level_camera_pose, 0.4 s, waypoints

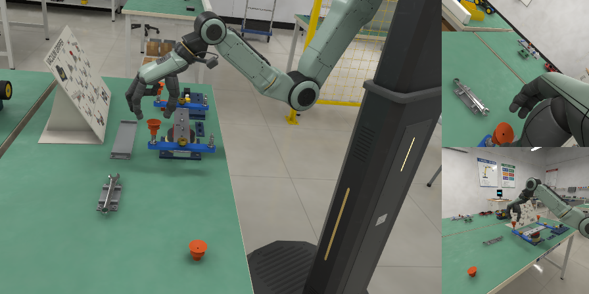R -130 440 951, -7 100 1, -95 -6 -30, 54, tips 19 20 149, 31 93 150, 8 93 150, -14 49 80. Base. Camera 1432, 6 48 87, 99 -11 0
R468610488493600501405494470054t500500500i500500500m500500500r500500500 B500500500

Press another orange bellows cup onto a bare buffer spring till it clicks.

R467609499493600501403493476055t500499499i500500499
